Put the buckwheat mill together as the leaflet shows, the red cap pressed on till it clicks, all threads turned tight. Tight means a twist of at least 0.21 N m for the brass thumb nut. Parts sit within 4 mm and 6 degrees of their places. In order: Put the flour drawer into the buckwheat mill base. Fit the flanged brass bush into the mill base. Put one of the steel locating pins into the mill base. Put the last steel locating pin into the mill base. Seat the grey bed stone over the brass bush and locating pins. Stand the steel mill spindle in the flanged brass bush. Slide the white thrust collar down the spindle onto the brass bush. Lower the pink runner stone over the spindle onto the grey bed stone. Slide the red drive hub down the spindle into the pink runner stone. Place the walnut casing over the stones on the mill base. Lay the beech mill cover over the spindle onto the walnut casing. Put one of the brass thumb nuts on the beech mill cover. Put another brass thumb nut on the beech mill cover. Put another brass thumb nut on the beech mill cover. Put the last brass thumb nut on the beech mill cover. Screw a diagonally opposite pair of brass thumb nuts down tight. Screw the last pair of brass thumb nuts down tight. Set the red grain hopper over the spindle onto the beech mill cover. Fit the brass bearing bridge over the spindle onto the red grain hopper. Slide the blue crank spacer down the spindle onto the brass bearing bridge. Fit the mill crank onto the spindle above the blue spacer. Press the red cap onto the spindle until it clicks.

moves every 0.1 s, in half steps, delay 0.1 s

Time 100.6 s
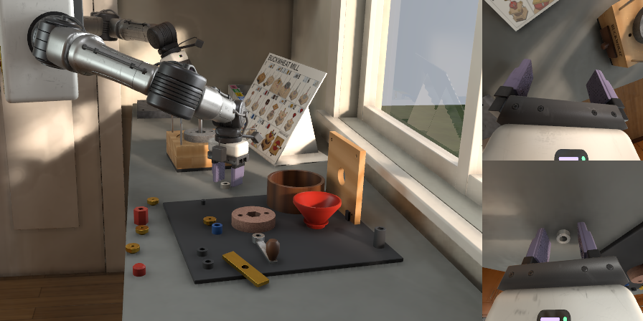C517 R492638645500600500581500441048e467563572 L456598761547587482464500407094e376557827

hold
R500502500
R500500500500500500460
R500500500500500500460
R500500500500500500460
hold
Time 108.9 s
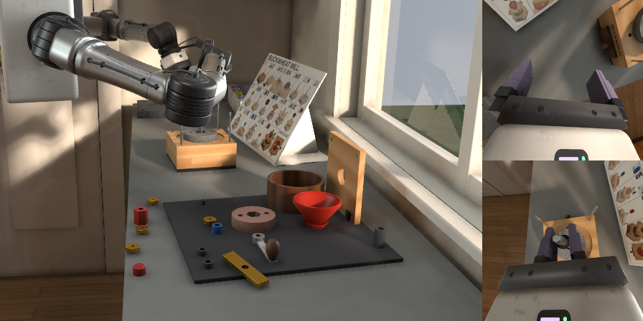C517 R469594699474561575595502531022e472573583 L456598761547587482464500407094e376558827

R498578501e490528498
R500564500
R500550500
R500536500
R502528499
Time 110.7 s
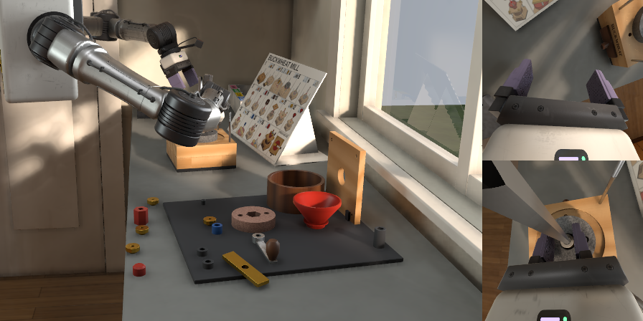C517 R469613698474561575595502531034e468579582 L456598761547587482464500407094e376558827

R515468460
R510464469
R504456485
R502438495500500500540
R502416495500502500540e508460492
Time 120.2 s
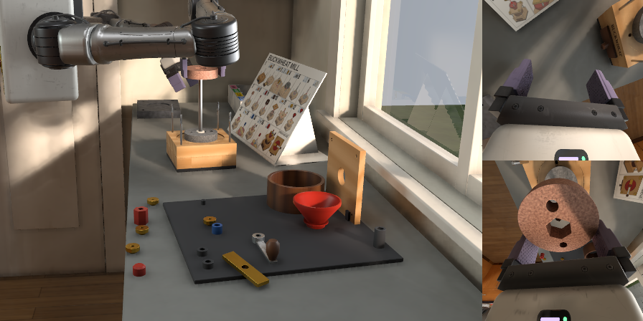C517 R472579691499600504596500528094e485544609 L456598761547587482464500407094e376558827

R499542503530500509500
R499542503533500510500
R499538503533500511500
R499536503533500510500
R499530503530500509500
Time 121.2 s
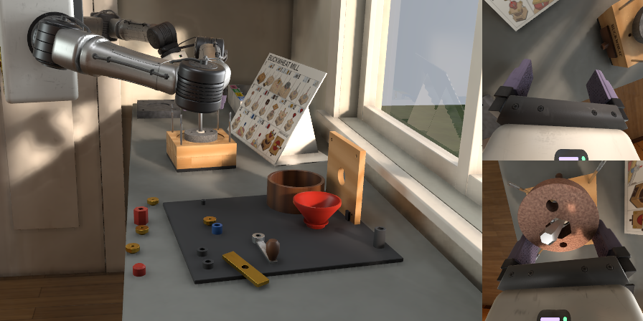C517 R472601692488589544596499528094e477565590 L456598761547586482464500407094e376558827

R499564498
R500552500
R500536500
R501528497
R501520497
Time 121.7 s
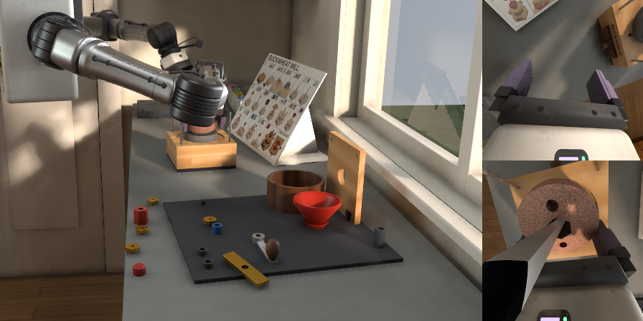C517 R471614692487589545596499528094e475572590 L456598761547587482464500407094e376558827

R502520495
R503524492
R502516495
R502508499
hold
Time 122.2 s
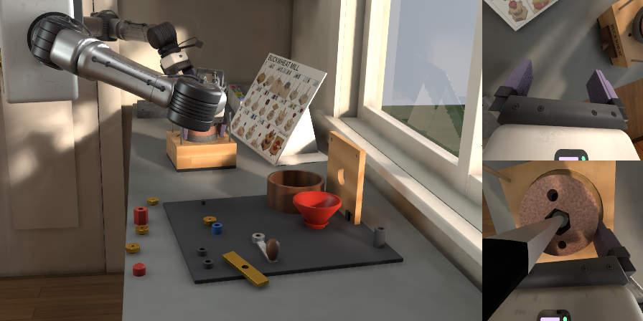C517 R472618691487589544596499528093e474574589 L456598761547587482464500407094e376558827

hold
R500500500500500500510
hold
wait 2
R500496500
R500478496
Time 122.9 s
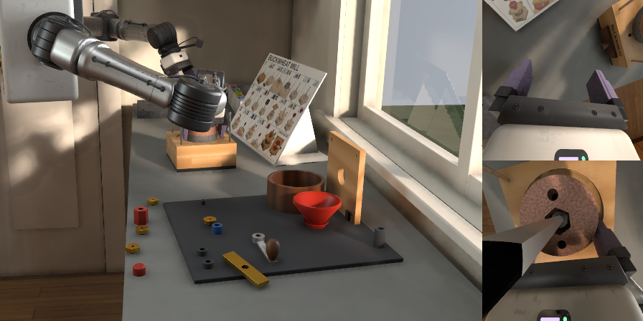C517 R472618691487589544596500529094e474574589 L456598761547586482464500407094e376558827

R504456489
R508434479
R509420472e499452472
R509414472
R509422472500502500460
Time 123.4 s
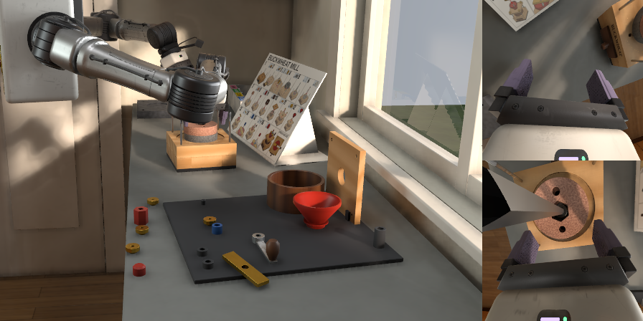C517 R473605688487589545596500528094e474567585 L456598761547586482464500407094e376558827

R512440462497508499460
R515462445493518499460
R521488425491528500500
R526510410491534500500
R529522402488536499466
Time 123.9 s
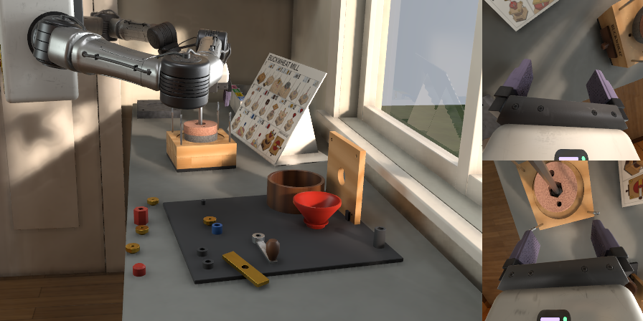C517 R478592672495591542599500513081e466558570 L456598761547586482464500407094e376558827

R527526403487536499500
R522528405487536501500
R515530406488538503500
R506530405488538503500
R501528408488536503500
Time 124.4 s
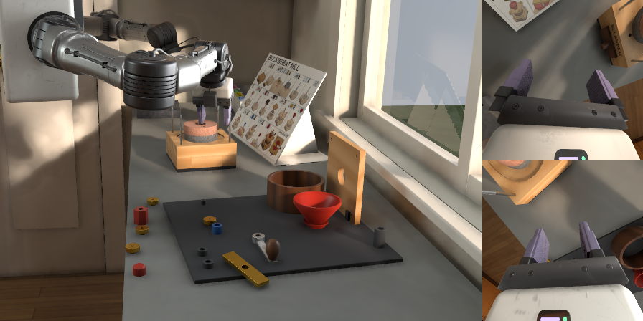C517 R483599647506595532598500479051e450555554 L456598761547586482464500407094e376558827

R494528408488536503500
R487528412488536503500
R479528413489536505500
R474528415490538507500
R466528419490538507500
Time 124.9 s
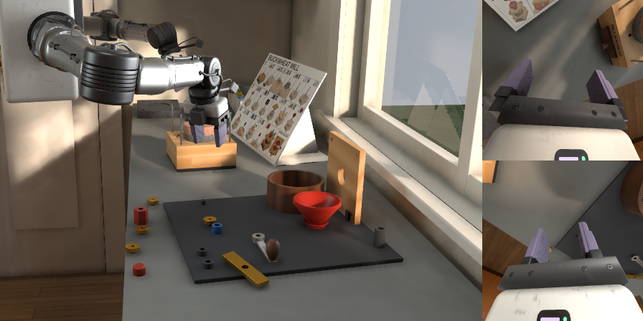C517 R480607623511598519585500448051e433549543 L456598761547586482464500407094e376558827

R460528419490536507500
R452528421491536509500e431476472
R446528421491536509500
R438528425493536510500
R435528426493536510500
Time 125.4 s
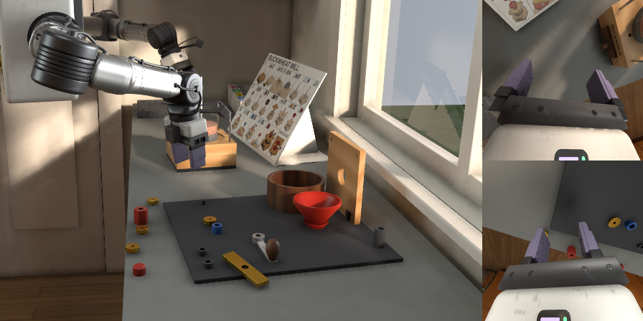C517 R467614602509599507563500422051e414542536 L456598761547586482464500407094e376558827

R433528431493536510500
R437528436493534510500e440472494
R445528445495528509500e450480496
R456528456497522508500
R469526470500514504500
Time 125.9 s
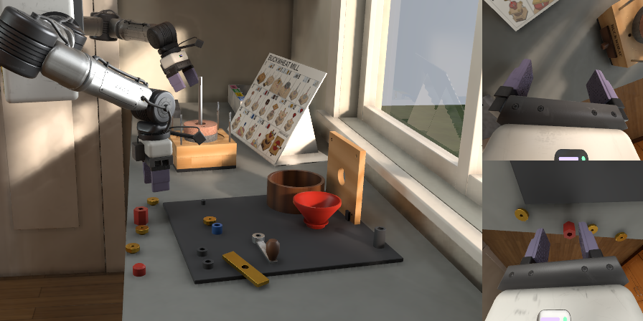C517 R451622585502600501538500407051e400535535 L456598761547586482464500407094e376558827

R481522482499508503500
R492512492
R499504498500502500500
hold
hold
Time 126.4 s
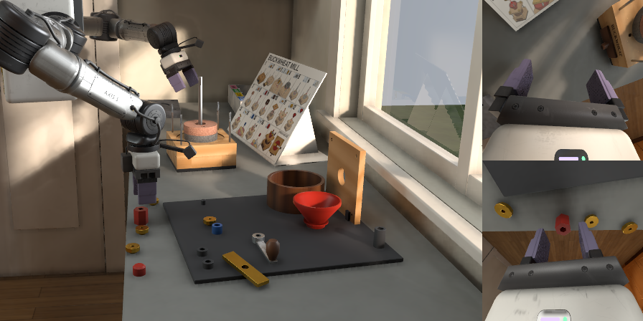C517 R448626582500600500532500405051e399534535 L456598761547586482464500407094e376558827

R501508502500496500500
R502518504500492500500
R502530504
R501536502
R500534500
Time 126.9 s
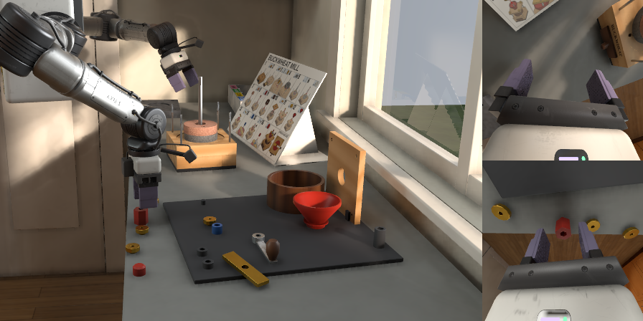C517 R448630582500600500535500406051e403536535 L456598761547586482464500407094e376558827

R499524498
R500512500
hold
hold
R500500500498500501460
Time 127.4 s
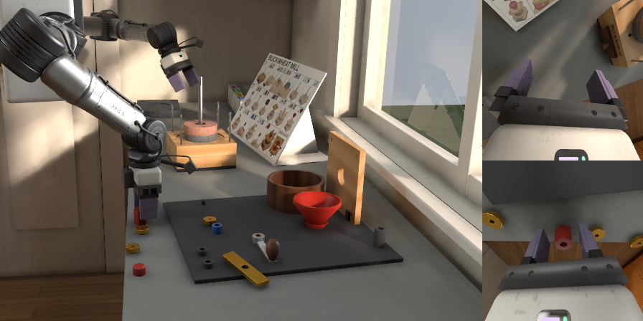C517 R448635582500600500535500406051e405537535 L456598761547586482464500407094e376558827

R500500500498500501460
R500500500500500500460
hold
hold
R500500500500500500460
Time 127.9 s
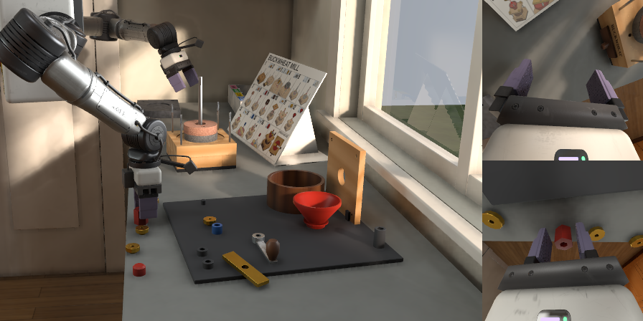C517 R448635582500600500535500406034e406537535 L456598761547586482464500407094e376558827

R500500500500500500466
hold
hold
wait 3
R501482502
R504462505500498500500
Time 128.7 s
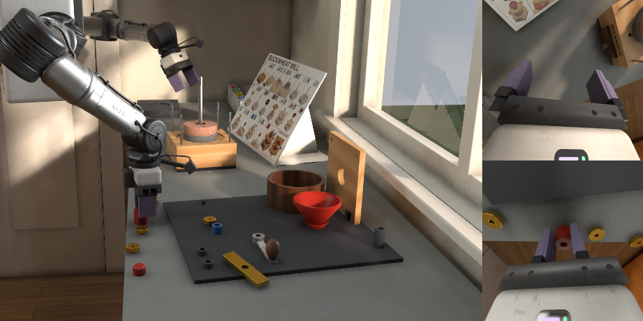C517 R448634582500600500535500406027e405537535 L456598761547586482464500407094e376558827

R517450523500490500500
R532446543500482500500e513514501
R547446562500476500500
R557446573500470500500
R559448579500468500500
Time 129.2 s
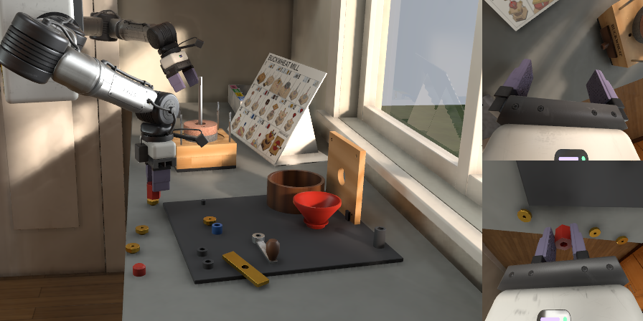C517 R457620594500600500551500414027e411540536 L456598761547587482464500407094e376558827

R558448582500468500500
R554450583500468500500
R551450585500468500500
R544448585502466499500
R541448587502466499500
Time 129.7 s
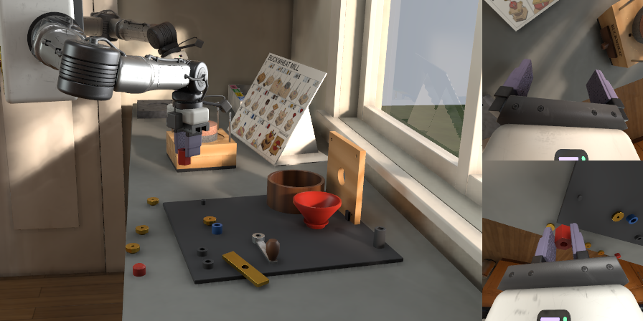C517 R471606616500600500574500433027e435550543 L456598761547587482464500407094e376558827

R535448589500466500500
R530446594500466500500e596516569
R524446594500466500500e591502571
R520446594500466500500e587500582
R512446595500466500500e581498584
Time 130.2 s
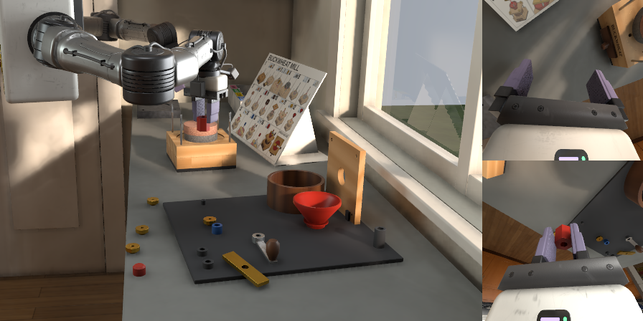C517 R479591640500600500591500459027e459553562 L456598761547587482464500407094e376558827

R506448598500466500500
R501448596500466500500
R495446596501466502500
R488448597501466502500e554472598
R484448597502466499500e544454594
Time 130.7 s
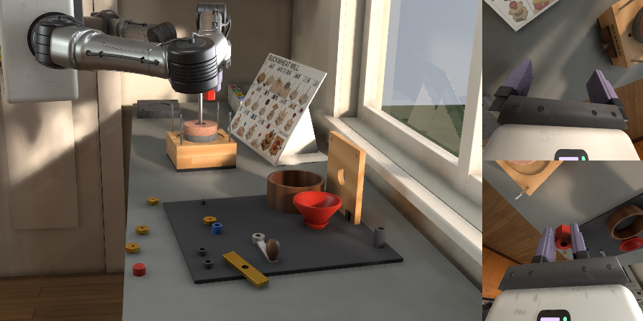C517 R478577666499600499599501490027e477550587 L456598761547587482464500407094e376558827

R478450595502468499500e536448596
R474452595502468499500e527436595
R472460591500468500500e520444594
R475466587500470500500
R479490575500476500500
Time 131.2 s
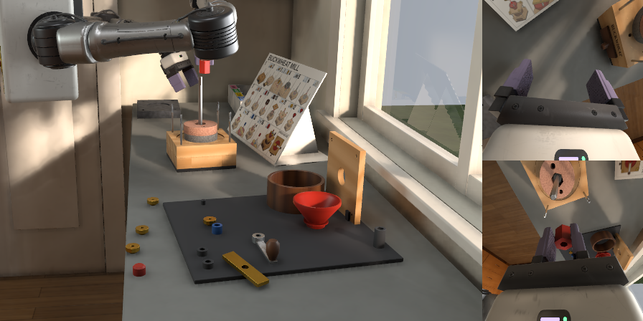C517 R472566691500600499598500519027e484536612 L456598761547587482464500407094e376558827

R482508558502480499500
R489520533502488499500
R496524515
R500516504500498500500
R500506500
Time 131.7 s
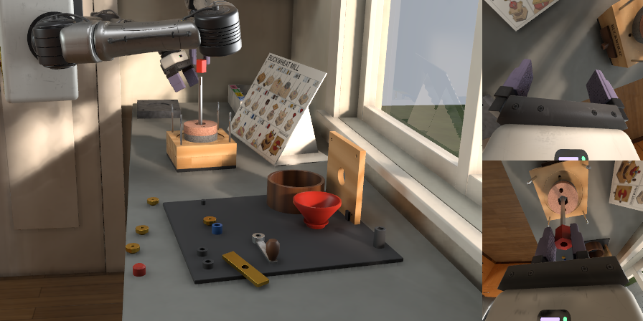C517 R469570700500600500596500529027e486538621 L456598761547587482464500407094e376558827

hold
hold
R500502500503502501500
R499506498
R499510498
R500512500
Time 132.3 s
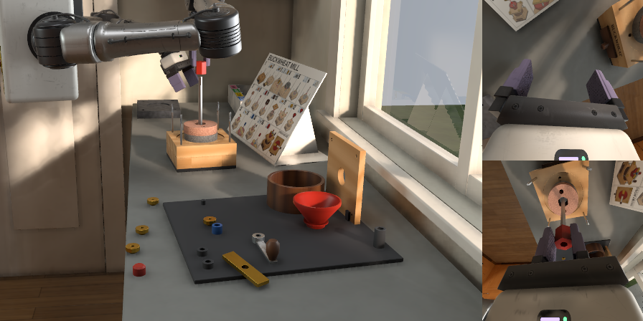C517 R469570699500600501596500528027e486539620 L456598761547586482464500407094e376558827

R500510500
R500508500
R500512500
R500516500
hold
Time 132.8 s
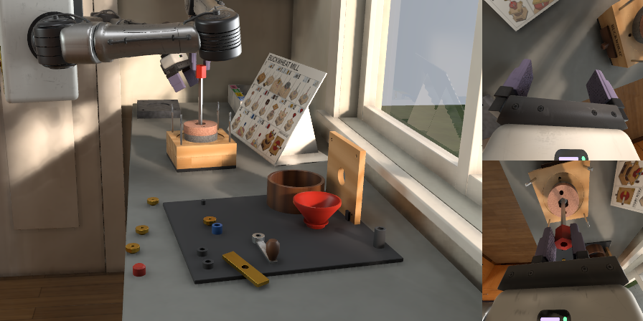C517 R469574699500600501596500528027e486541620 L456598761547586482464500407094e376558827

R500504500
hold
hold
R500520500500500500507
R500538500
R500542500503500501500
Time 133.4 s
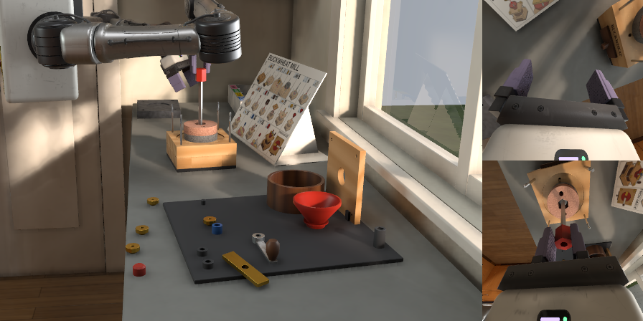C517 R469577699500600501596500528027e486544619 L456598761547586482464500407094e376558827

R500534500508500503500
R500522500518500505500
R500512500525500507500
R500506500533500510500e491522445
R499504503535500511500
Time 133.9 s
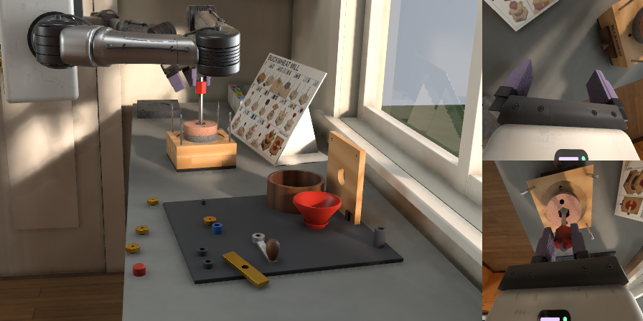C517 R469584699497599512596500528028e485549614 L456598761547586482464500407094e376558827

R499502503538500512500
R500504500538500512500
R500502500538500512500
R500500500537500510500
R498502501537500510500
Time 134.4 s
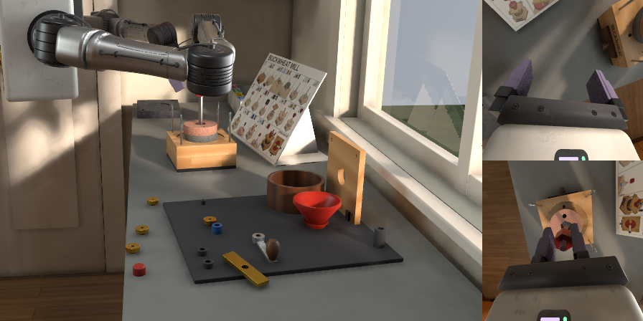C517 R469584699486588546596500528028e480560597 L456598761547586482464500407094e376557827

R500502500536500512500
R501502502533500511500
R500502500530500509500
R498504501525500507500
R498506501520500506500
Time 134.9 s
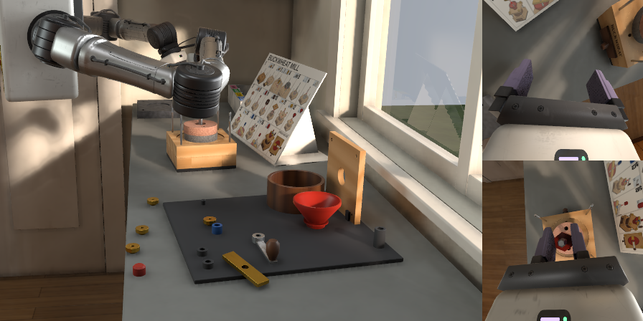C517 R469584699480570569596500528028e474568586 L456598761547586482464500407094e376557827

R499524503513500505500
R501544502
R500562500503500501500
R498570501
R500562500
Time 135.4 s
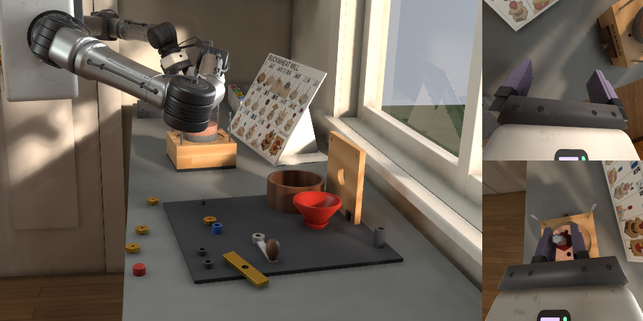C517 R469594699478563574596500528028e471575584 L456598761547586482464500407094e376557827

R500550500
R500538500
R499528498
R499514498
hold
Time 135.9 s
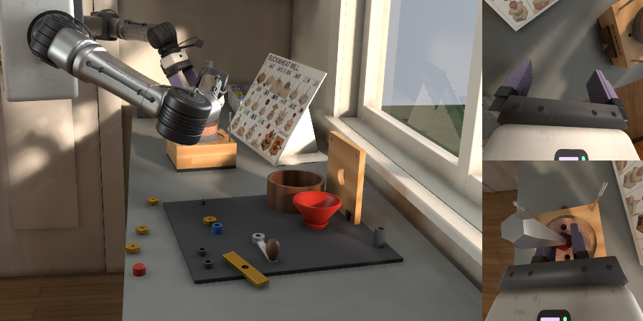C517 R469605699478563574596500528028e469580584 L456598761547586482464500407094e376557827

hold
hold
R503502501
R503504501
R501504502
hold
